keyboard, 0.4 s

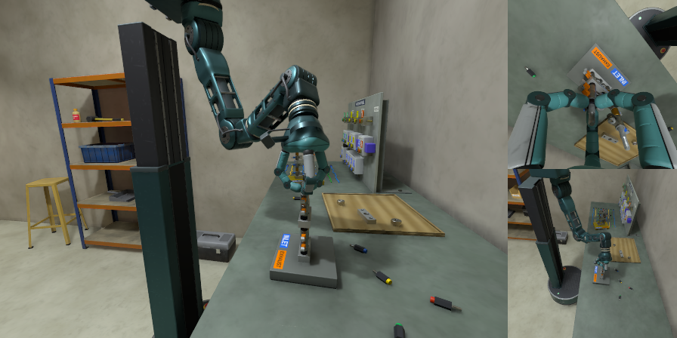R 102 159 493, 0 100 0, 0 0 100, 12, tips 0 -15 136, 11 6 137, -13 8 136. Base. Camera 342, -1 20 98, 100 3 0

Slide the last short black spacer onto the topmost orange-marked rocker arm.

> f2 x4
